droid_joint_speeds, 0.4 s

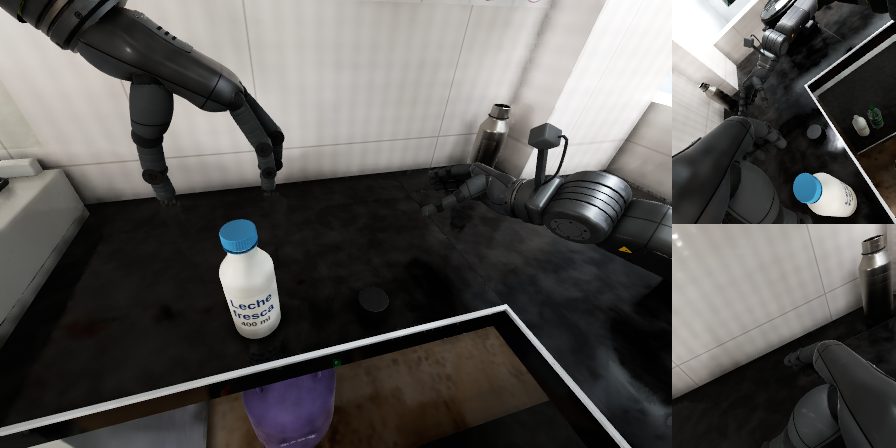R joints 93 88 -80 120 -120 32 -76, 531 -325 130, 50 70 -50, 83 -56 4, 96, tips 15 -12 123, 21 105 124, 4 107 125, -13 107 122, -27 101 104. L joints 136 31 -93 90 139 -72 -25, 410 17 262, 0 0 -100, -4 100 0, 80, tips 15 1 124, 21 -94 125, 4 -95 125, -13 -94 122, -27 -94 107. Torso joints 210. Camera 143 -26 407, 75 -23 -62, -26 -96 3

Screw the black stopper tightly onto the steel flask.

[-0.04, -0.01, -0.02, -0.49, -0.10, -0.12, 0.09, 0.00, 0.000, 0.000, 0.000, 0.000, 0.000, 0.000, 0.000, 0.000, 0.000, 0.000, 0.000, 0.000, 0.000, 0.000, 0.000, 0.28, -0.05, -0.26, 0.19, -0.22, 0.33, 0.80, 0.17, 0.000, 0.000, 0.000, 0.000, 0.000, 0.000, 0.000, 0.000, 0.000, 0.000, 0.000, 0.000, 0.000, 0.000, 0.000, 0.001]
